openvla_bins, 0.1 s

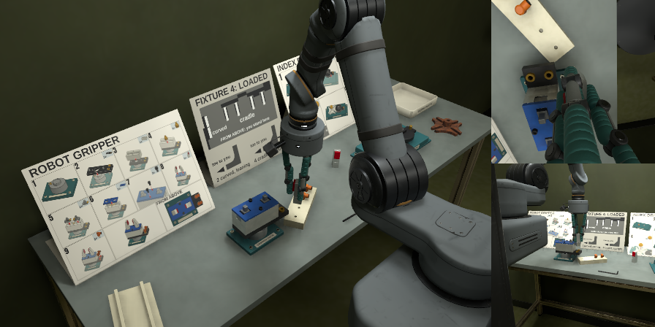R 132 67 1154, 1 80 60, 96 15 -23, 24. Base. Camera 884, -1 -80 -59

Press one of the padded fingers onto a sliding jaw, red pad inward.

117 123 124 128 98 105 0 128 128 128
